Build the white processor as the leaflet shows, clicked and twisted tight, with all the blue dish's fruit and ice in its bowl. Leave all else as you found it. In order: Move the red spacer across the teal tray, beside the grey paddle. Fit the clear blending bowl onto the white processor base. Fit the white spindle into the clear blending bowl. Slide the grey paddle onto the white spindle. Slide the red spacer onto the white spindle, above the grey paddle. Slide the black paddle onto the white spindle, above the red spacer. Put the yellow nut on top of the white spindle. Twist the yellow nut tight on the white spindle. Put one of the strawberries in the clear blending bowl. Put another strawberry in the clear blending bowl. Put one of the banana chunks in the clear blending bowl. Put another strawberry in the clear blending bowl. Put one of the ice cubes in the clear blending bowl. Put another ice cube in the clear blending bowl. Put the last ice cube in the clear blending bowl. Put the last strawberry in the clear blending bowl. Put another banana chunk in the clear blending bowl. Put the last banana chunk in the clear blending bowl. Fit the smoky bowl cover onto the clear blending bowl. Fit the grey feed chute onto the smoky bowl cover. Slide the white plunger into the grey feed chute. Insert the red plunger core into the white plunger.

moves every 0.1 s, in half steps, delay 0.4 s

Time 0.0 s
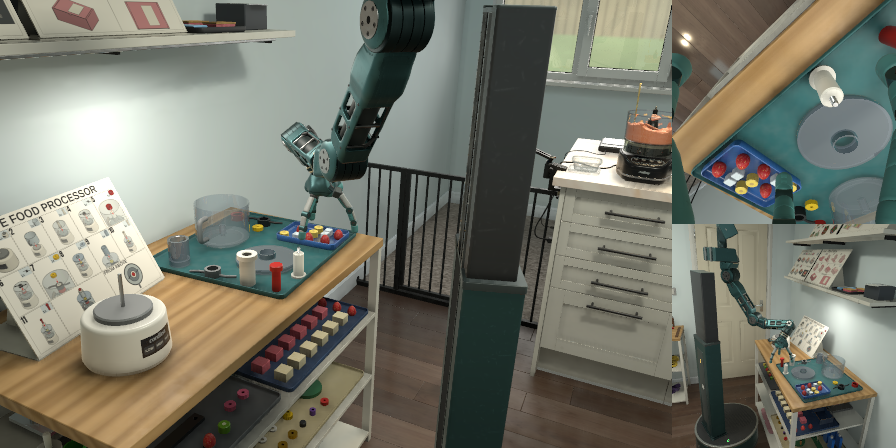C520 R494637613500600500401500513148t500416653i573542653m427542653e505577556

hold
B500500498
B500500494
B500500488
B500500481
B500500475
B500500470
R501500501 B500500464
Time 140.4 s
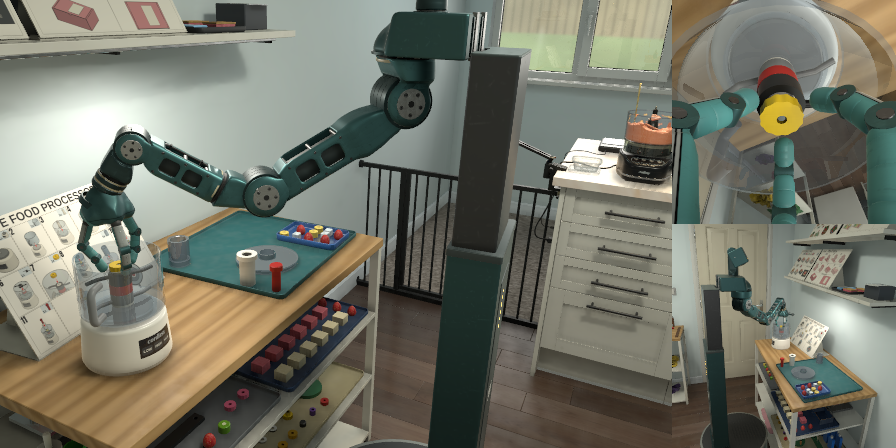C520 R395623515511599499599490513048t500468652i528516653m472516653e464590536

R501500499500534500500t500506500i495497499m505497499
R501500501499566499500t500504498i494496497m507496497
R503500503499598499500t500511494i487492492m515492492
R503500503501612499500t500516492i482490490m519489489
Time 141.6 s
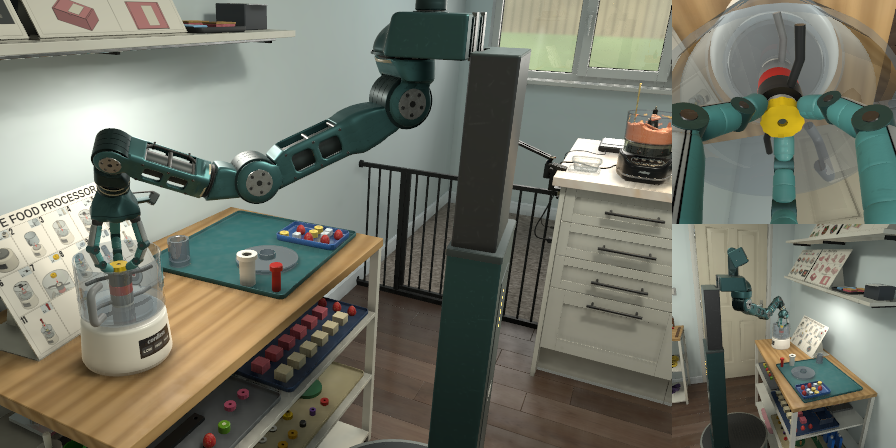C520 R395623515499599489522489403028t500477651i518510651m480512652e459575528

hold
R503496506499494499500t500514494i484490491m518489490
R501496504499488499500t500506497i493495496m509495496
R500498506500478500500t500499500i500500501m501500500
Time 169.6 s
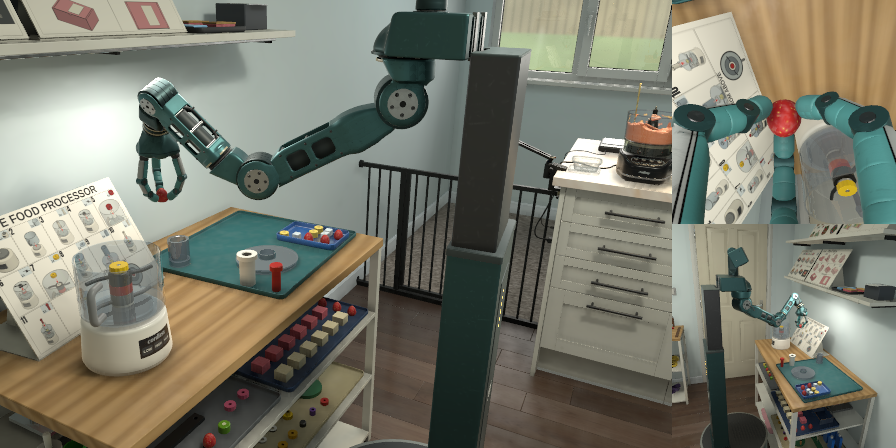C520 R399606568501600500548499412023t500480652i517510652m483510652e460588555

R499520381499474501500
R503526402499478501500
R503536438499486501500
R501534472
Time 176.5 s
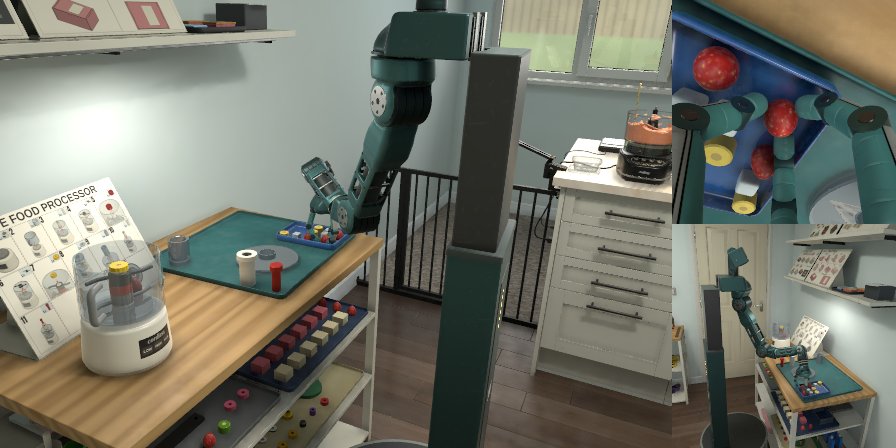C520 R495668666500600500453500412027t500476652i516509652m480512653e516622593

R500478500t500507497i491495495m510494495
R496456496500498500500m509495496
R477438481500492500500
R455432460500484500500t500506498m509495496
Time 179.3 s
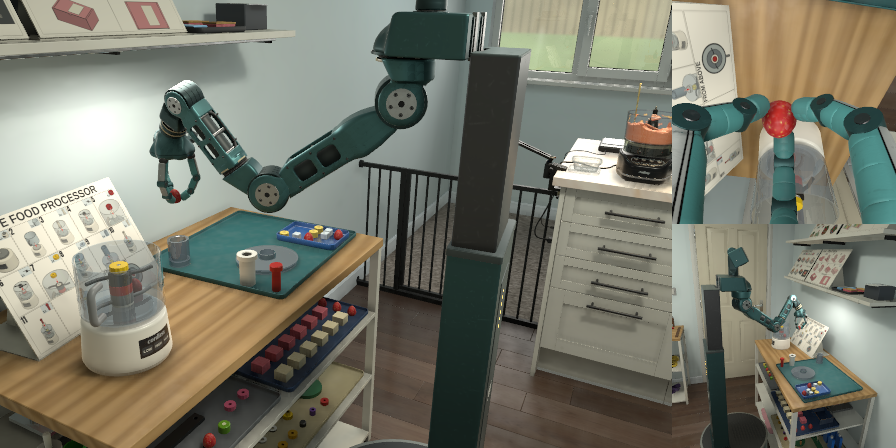C520 R406606571501600500574500433022t500478651i514508651m483510652e464596559

R507514377499466501500
R512520380499468501500m513494493
R518524383500470500500m513494493
R521526393500472500500m513494493
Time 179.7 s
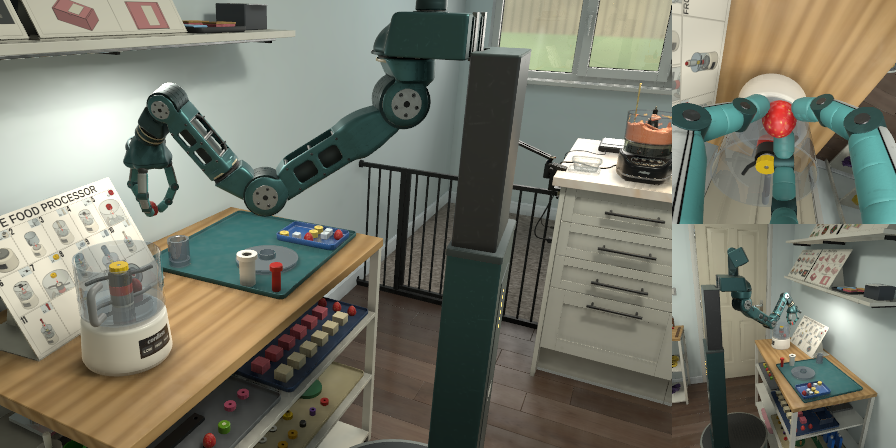C520 R402606544500600500589500455022t500478651i514508651m483510652e464594545

R519532426499480501500m513494494
R511536462497490500500m513494494
R503522486m513494494
R500508497m513494494
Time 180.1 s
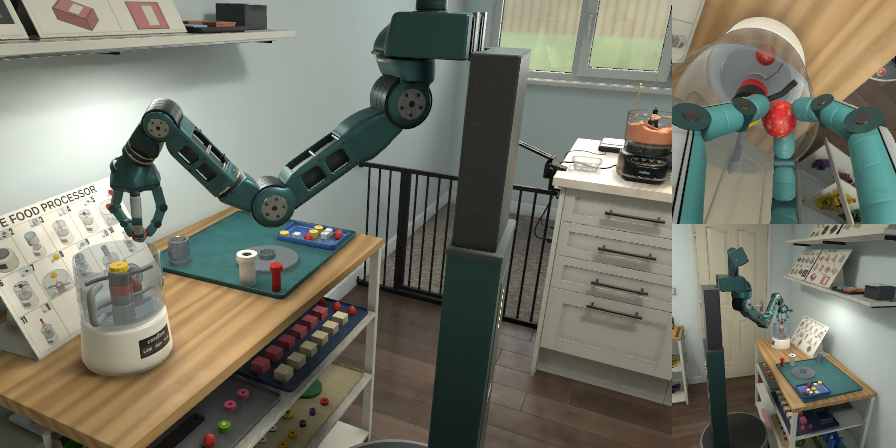C520 R405611519500600501597500477022t500478651i514508651m483510652e469596533

Rm513494494
Ri490493495m513494494
Rt500507497i492495496m510496495
R501498501t500502499i497498499m503498499
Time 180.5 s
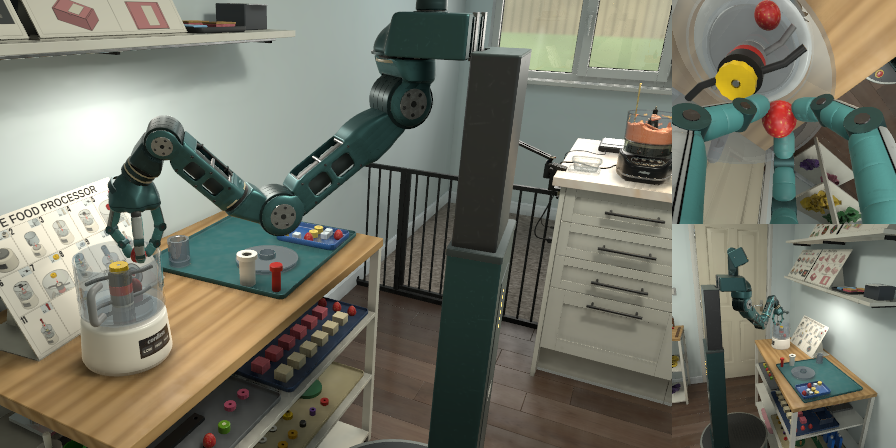C520 R406616514500600500598500481022t500478651i514508651m483510652e472598531

R501496501t500499500i501500500m499500500
R500496500t500499500
R499490501t500498500i501501500m499501500
R500472503t500498500i502501500m498501500
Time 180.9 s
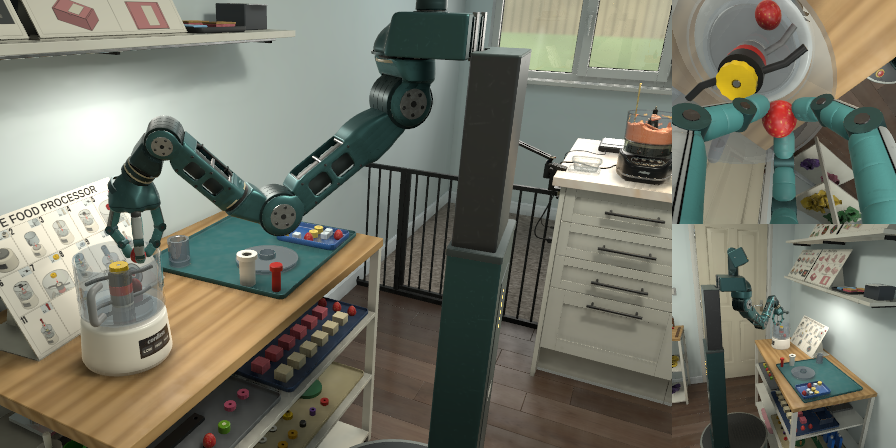C520 R406616514500600499598500481023t500477651i514508652m482510652e472598531

R499454514500504500500t500497500i503502500m497502500
R498462557500518500500t500498500i507504500m497502500
R496480599500530500500
R499498623500538500500m498501500
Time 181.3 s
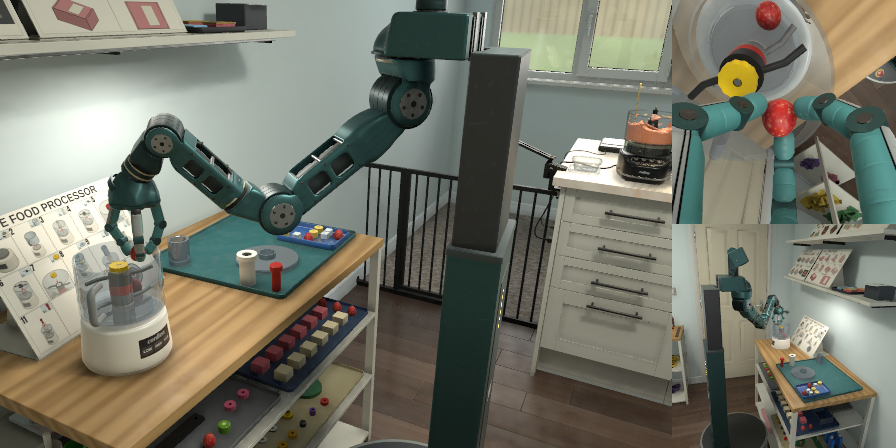C520 R406613514500600499598500481027t500475652i516509652m480511652e471597531

R502508629500540500500i503501500
R506514628501540499500t500500501
R512516625501542499500i501501501
R517516625501542499500
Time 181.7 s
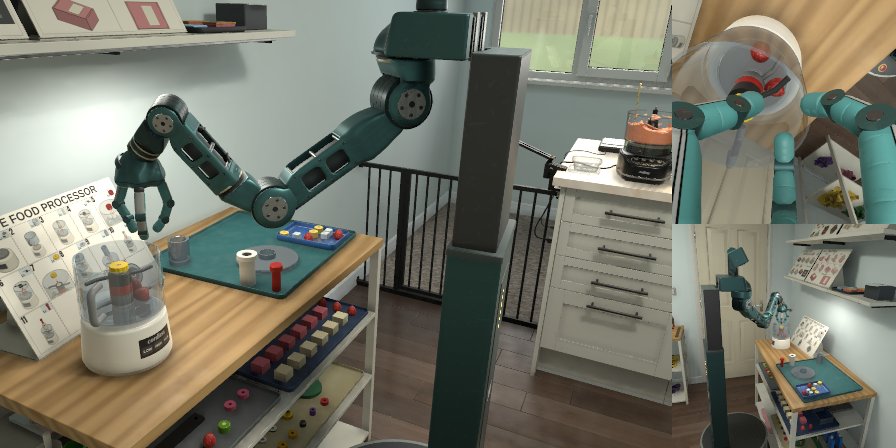C520 R406608532500600499593500462036t500473652i522513652m477513652e468597539

R523518626501542499500
R529520623501542501500
R535522620501542501500
R540524618501542499500
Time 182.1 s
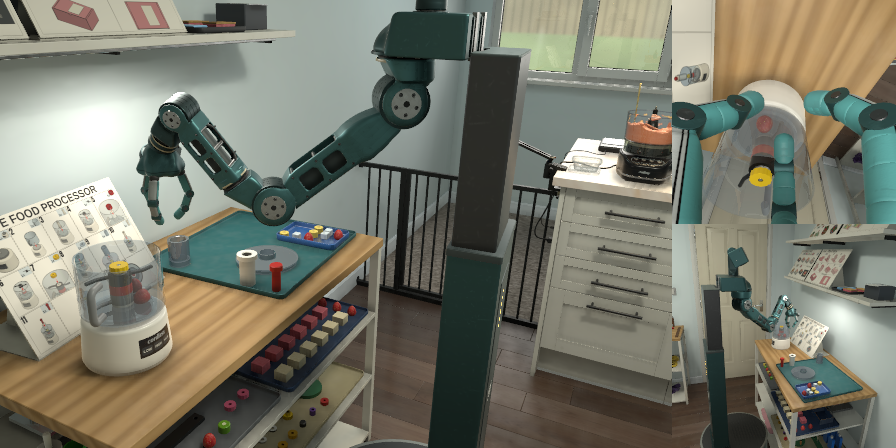C520 R409611560500600499577499436038t500473653i524514653m476514652e469601553

R545526617501544499500
R549526615501544499500
R555528613501542499500
R561528607500542500500
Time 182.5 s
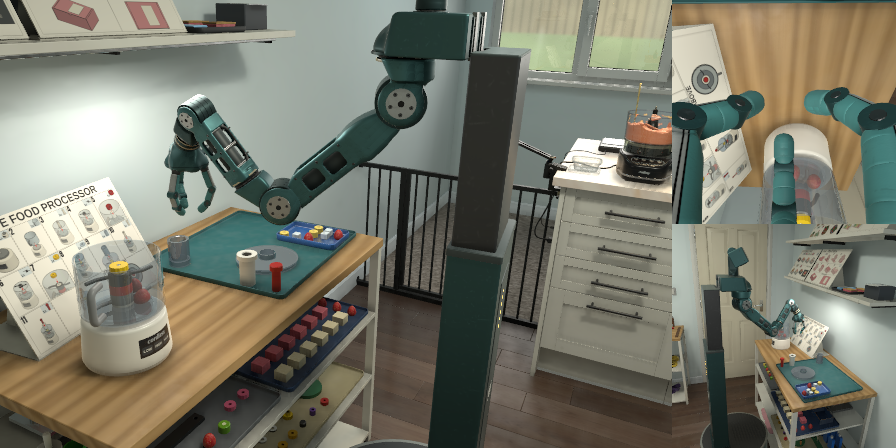C520 R417616586499600499552500415038t500473653i524514653m476514652e473605566

R566530605500542500500
R569530602501542499500
R572532599501542499500
R574534598503542500500
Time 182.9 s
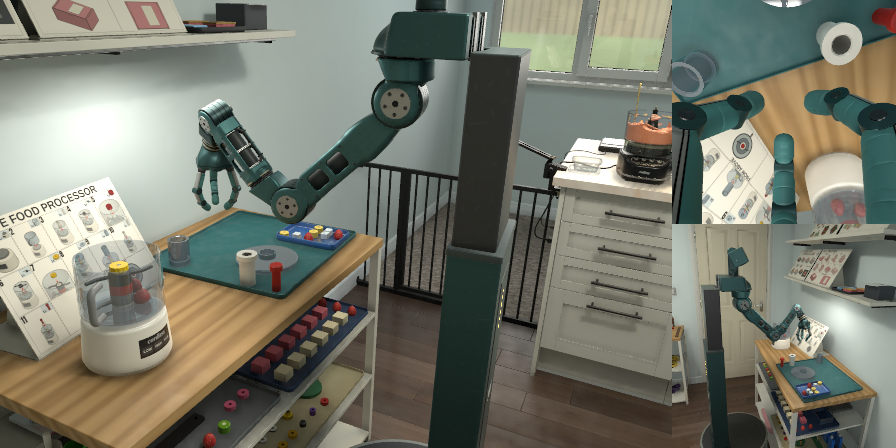C520 R429622610499600499522499402038t500473653i524514653m476514652e479609577

R577534598501544499500
R578532597501542499500
R578532597500542500500
R577534595500542500500
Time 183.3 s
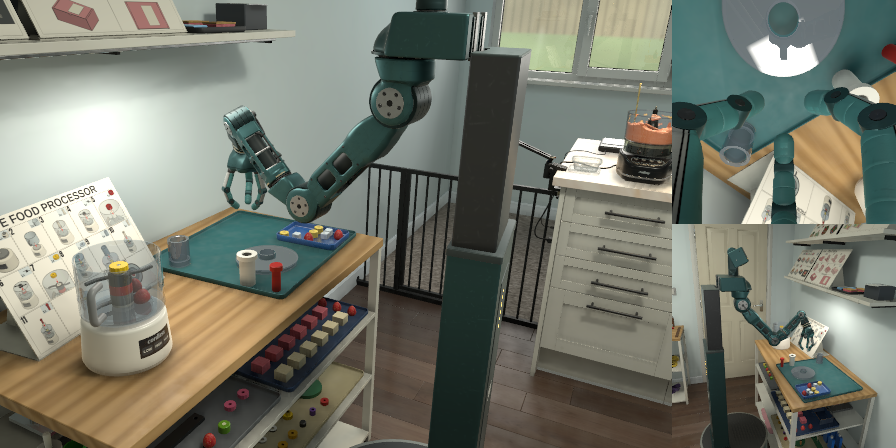C520 R445629632499600500490500400038t500473653i524514653m476514652e488612587

R575532597501540499500
R577532595501540499500
R577534595503540500500
R571542589503536500500
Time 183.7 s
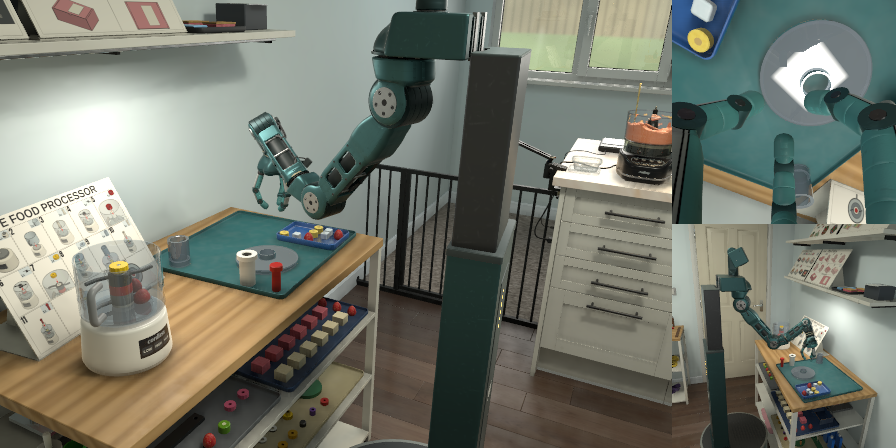C520 R463636653499600499459499409038t500473653i524514653m476514652e496612597

R562550576501530499500
R539552548501518499500
R515548519503508500500
R500530503
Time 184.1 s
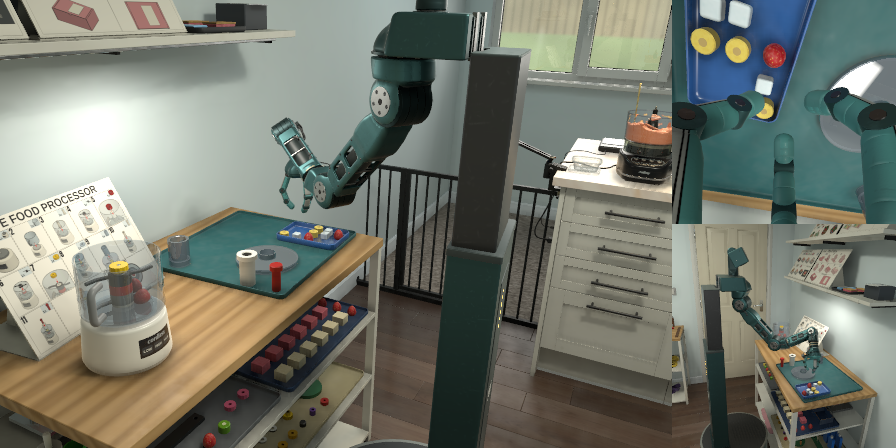C520 R480644673499600500434499425038t500473653i524514653m476514652e502608607

R499510499
hold
hold
R501518499499494499500t500499500i501500500m499500500
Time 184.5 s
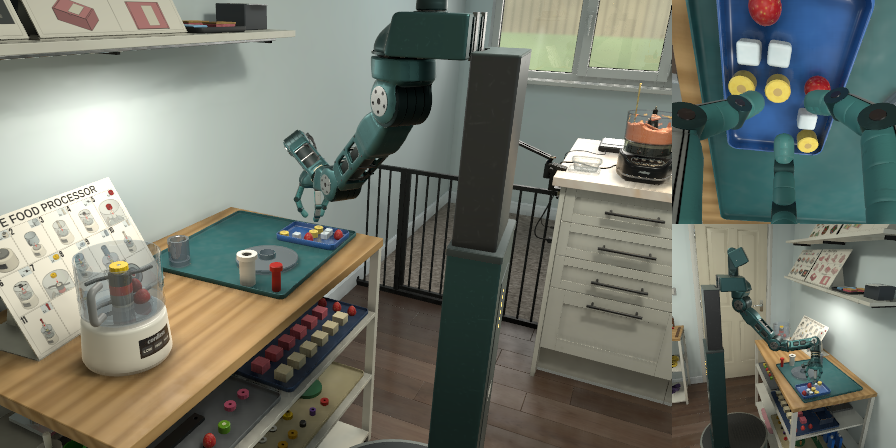C520 R485654680499600500428500431038t500473653i524514653m476514652e505607610

R503538497499488499500
R503546497500490500500
R501544499
R500536500500498500500
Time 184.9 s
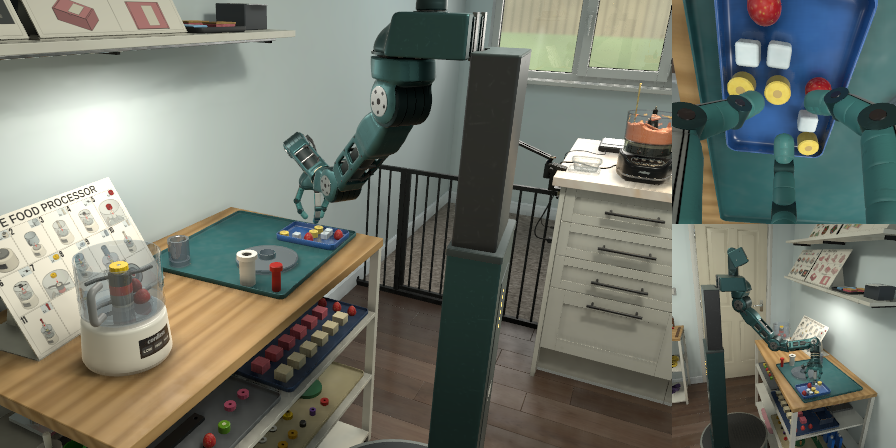C520 R485656680500600500429500430038t500473653i524514653m476514652e505607610

R500528500
R500516500
hold
hold
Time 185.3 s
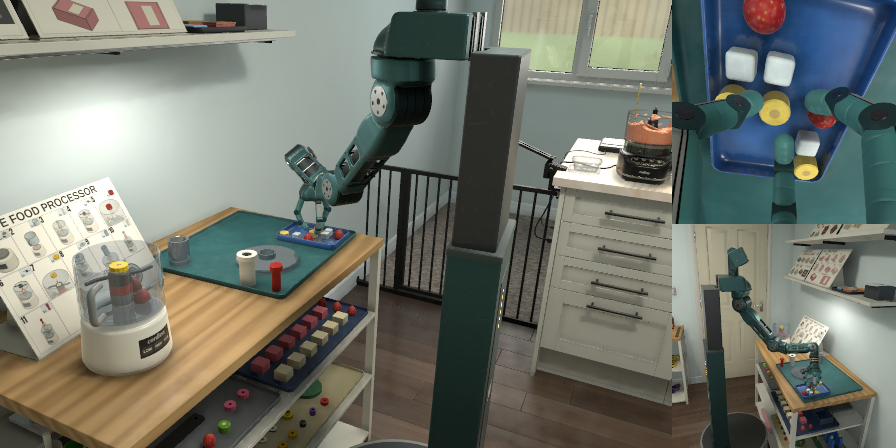C520 R486665679500600500433500426040t500472653i525514653m476514652e506609609

hold
Rt500506500i495497500m504498500
hold
Rt500506500i495497500m504498500
Rt500501500i495497500m499500500
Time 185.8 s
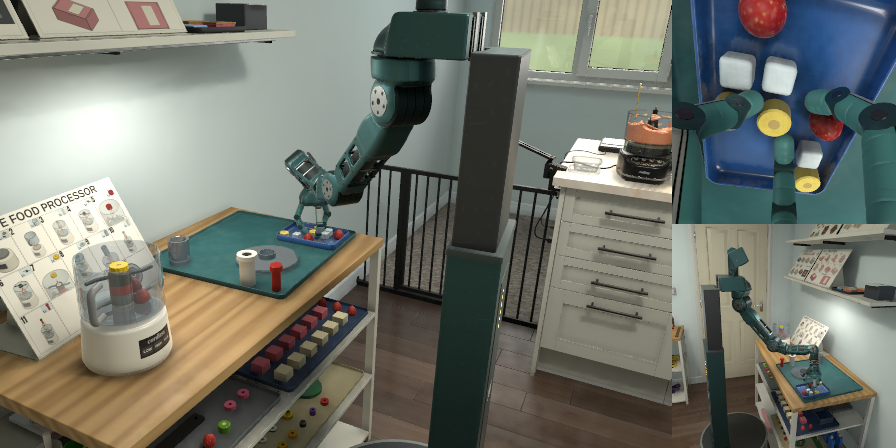C520 R486667679500600500433500426040t500472653i525514653m476514652e506609609

Ri495497500
Ri495497499
Rt500500499i494497499
Ri495497500
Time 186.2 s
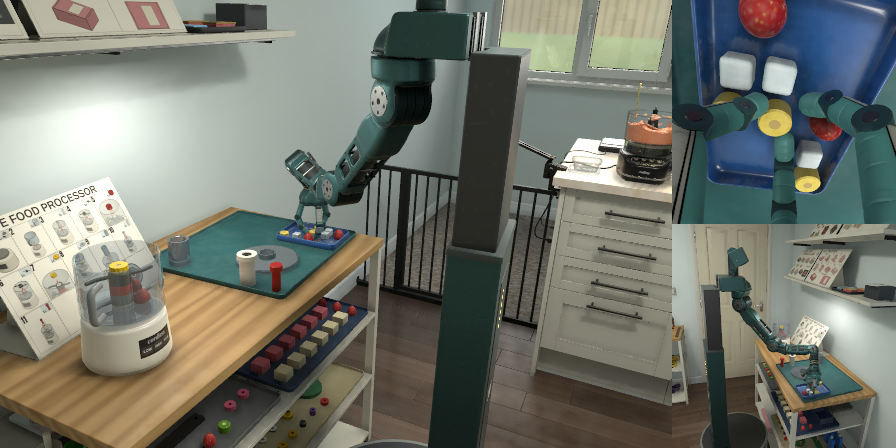C520 R486667679500600500433500426031t500477653i519511653m478513653e506609609

Ri496498500
Rt500502499i499499499m503499499
Rt500506498i494497496m508495497
Rt500510496i490494493m513493494
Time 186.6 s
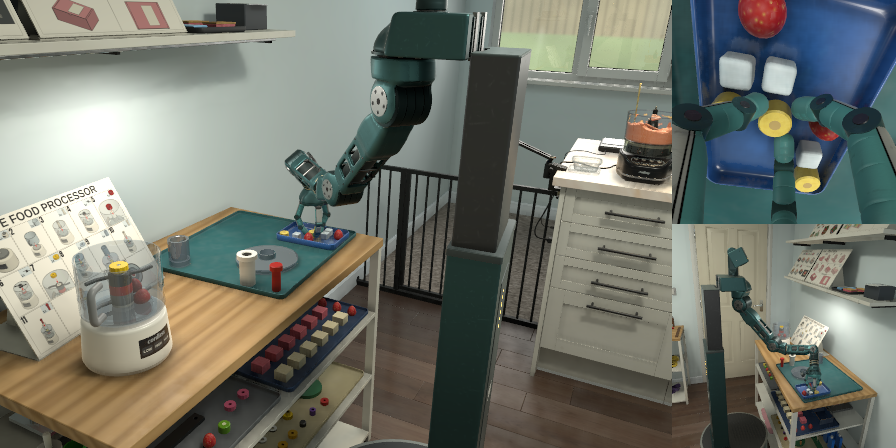C520 R486667679500600500433500426027t500476652i512507653m477513653e506609609

R500488500t500511496i489494493m514492494
R500466500i490494494
R489442491500496500500t500506498i495497498m508495497
R473424476501492501500
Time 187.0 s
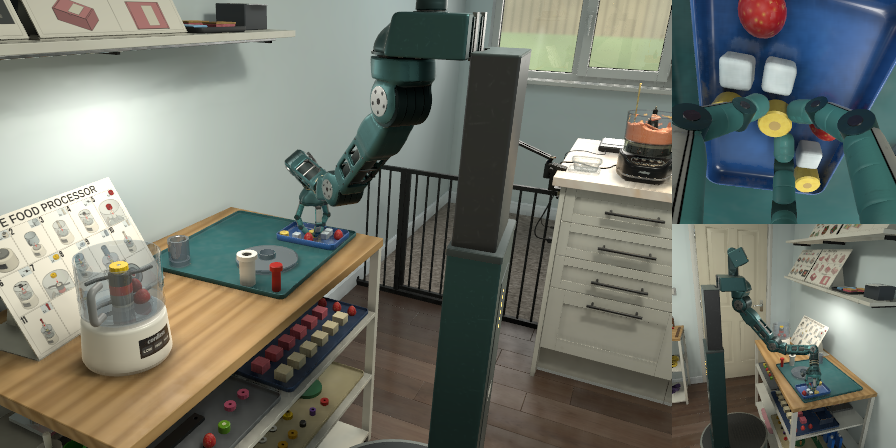C520 R486667679500600500433500426022t500478652i509505651m479512652e506609609

R454424456501486501500t500507498i494496497
R433432436501478501500t500508497i492495496m510494496
R420440424501474501500t500509496i491495494m511493495
R417444422501474501500t500510495i491494494m512493494
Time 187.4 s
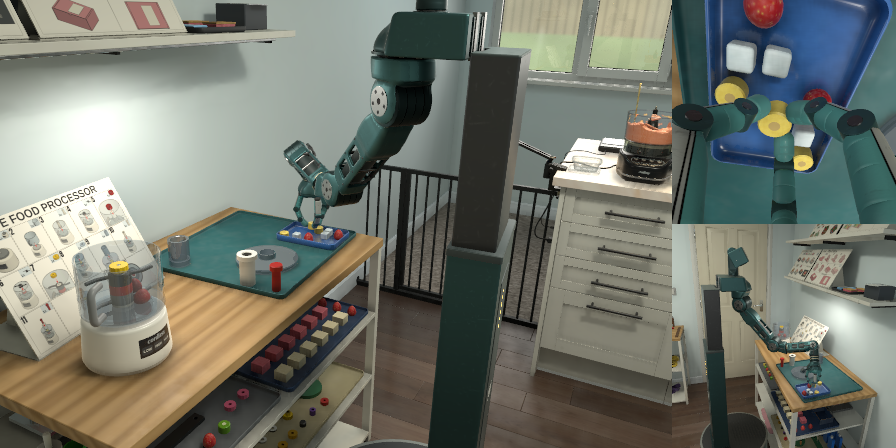C520 R483656677500600501435500424021t500479652i509505651m479512652e505609607

R420444422501474501500
R420444424501472501500t500509496
R418442423501472501500m512493495
R418442423501472501500
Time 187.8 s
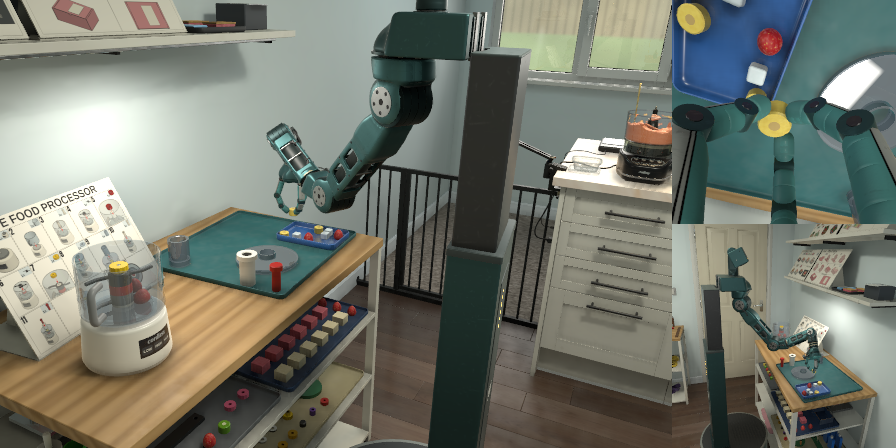C520 R467642662498600502449501414020t500479652i509505651m479512652e498611600

R418442423503472503500t500508497i493495496m510494496
R420444424501474501500t500509496i491495495m512493495
R420444424501474501500t500506498i495497498m508496497
R418444423503472503500
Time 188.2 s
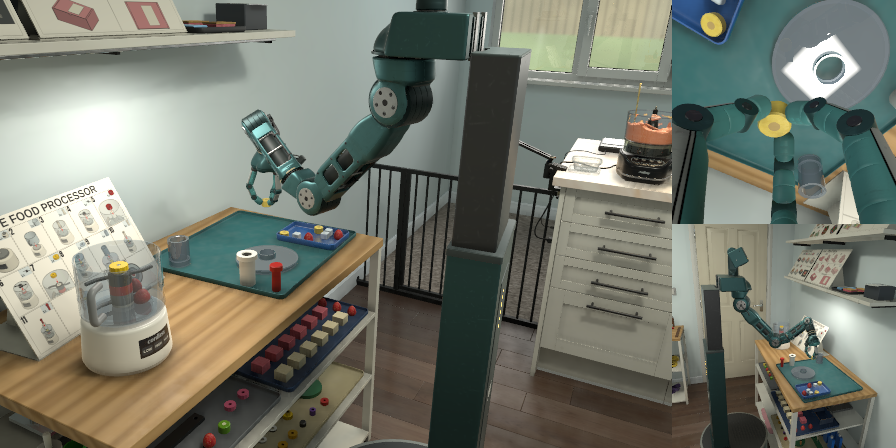C520 R449629646496600504468503405020t500479652i509505651m479512652e488609593

R421446420503472503500i495497497
R423448419501474501500t500507497
R426450413501474501500
R427456409501474501500
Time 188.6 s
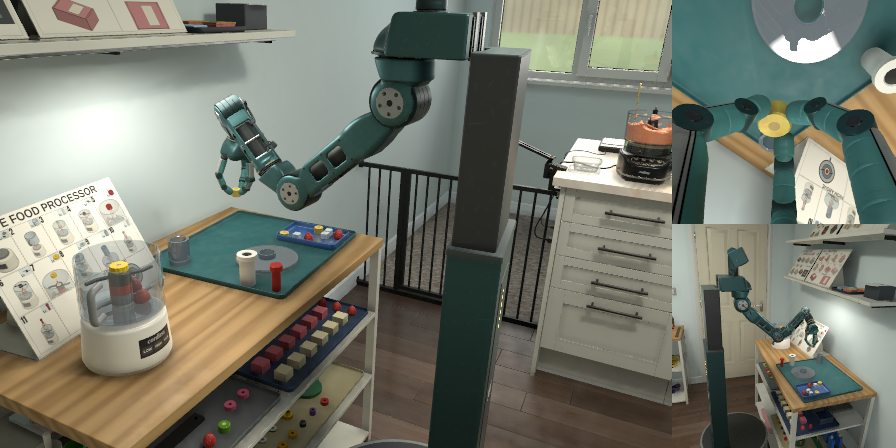C520 R431617630494600505488505401021t500479652i509505651m479512652e477603586

R430462404500476500500
R435466400500478500500
R441472394500480500500
R447478389500480500500
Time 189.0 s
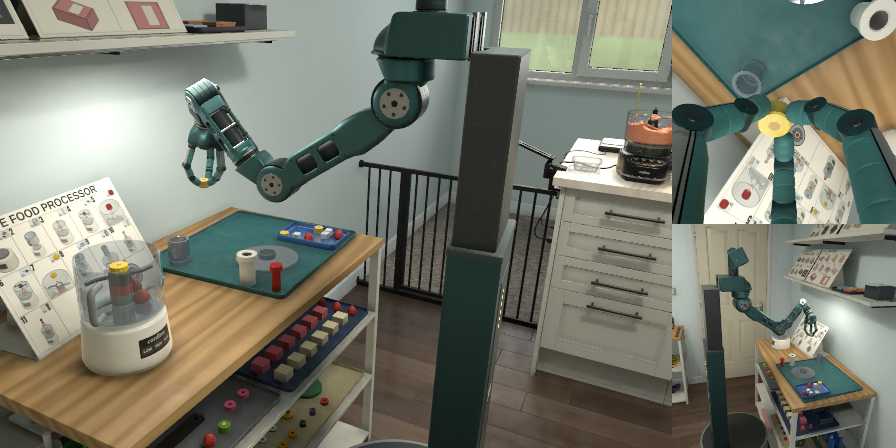C520 R414606611493600506508506401021t500479652i509505651m479512652e466595577

R452486386500482500500
R455492383499484499500i498498499
R462498382497488497500
R470506381497490497500
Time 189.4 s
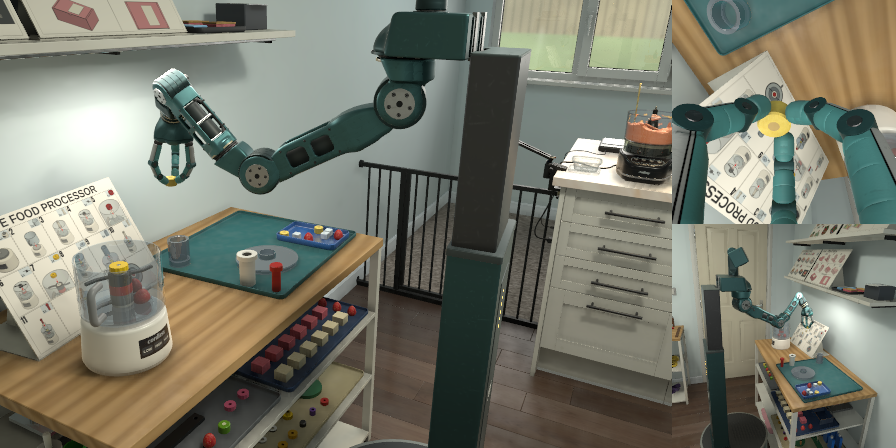C520 R400600588493600505524507403020t500479652i508505650m479512652e459586564

R477514380497490497500t500508497i497498498m509495496
R482518378497492497500i497497498
R487522379497494497500
R492528379497494497500t500509496i495497498m511493495
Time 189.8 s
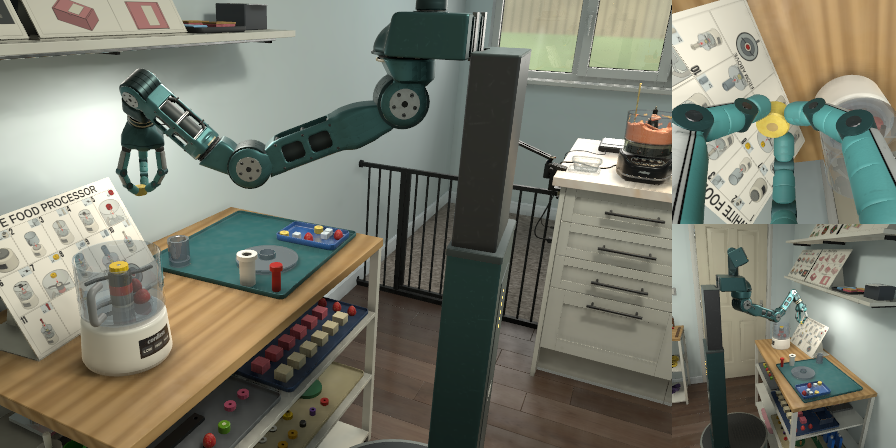C520 R391600563495600504534505406020t500479652i508505650m479512652e455579550

R498538385496496496500t500510495i494496497m513493494
R499548395496498496500
R500554424i495496497
R502554460
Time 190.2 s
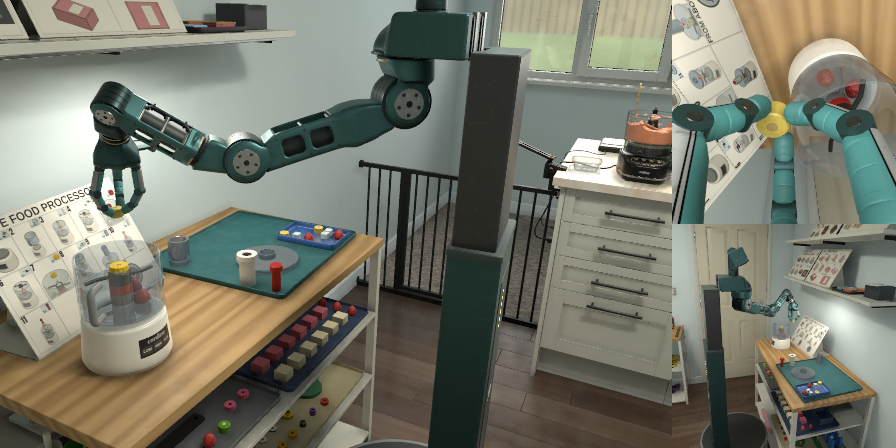C520 R388605536498600502539503408019t500479652i508505650m479512652e455571536

R501540486497500500500
R499518499t500508496i497498498m510494495
Rt500506497i499499499m508495496
hold
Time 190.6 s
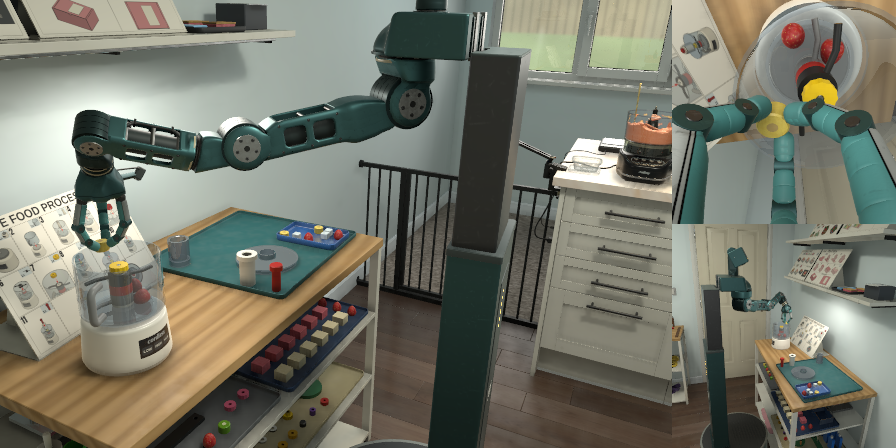C520 R388616519500600501540501408019t500480651i508504650m479512652e456564527

Rm508495497
Rt500504499i499499500m504497499
R500498500t500501500i499500500m501500500
R500496500t500499500i501500500m499500500
